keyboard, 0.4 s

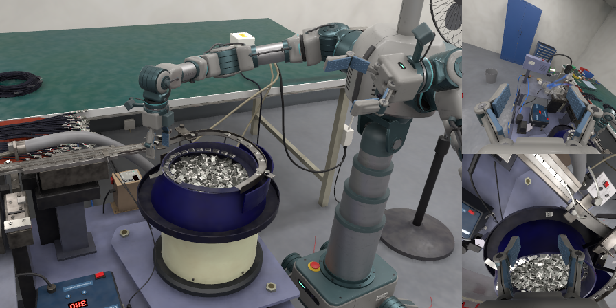R -164 706 1196, 3 100 4, 44 -5 90, 68. L 196 293 733, -95 7 -30, -31 -32 90, 96. Base. Camera 815, 3 51 86, 100 -6 0

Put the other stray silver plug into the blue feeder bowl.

R> a11 f47 w5 e1
